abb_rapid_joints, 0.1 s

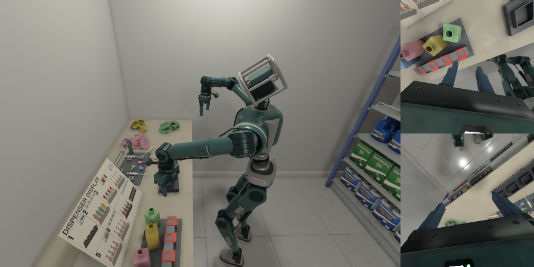R joints 112 34 -86 104 -68 101 -107, 401 -113 358, 0 0 -100, 0 100 0, 110. L joints 10 121 -29 105 -62 69 -13, 319 525 236, -1 -1 -100, -19 -98 1, 42. Torso joints 441. Base. Camera -24 1039 883, 32 -81 -50, -92 -38 4
T_ROB_R: MoveAbsJ [112.5,34.3,-85.9,104.1,-67.5,101.2,-107.1], vmax, fine, tool0;
T_ROB_R: g_MoveTo 110.0;
T_ROB_L: MoveAbsJ [10.2,121.0,-29.3,104.5,-62.3,68.6,-12.9], vmax, fine, tool0;
T_ROB_L: g_MoveTo 41.6;
Set_torso [441.3];
Set_base [0.0,0.0,0.0];

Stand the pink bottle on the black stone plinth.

T_ROB_L: MoveAbsJ [7.0,122.2,-31.0,99.6,-59.3,66.8,0.9], vmax, fine, tool0;
Set_base [-0.3,0.1,0.0];
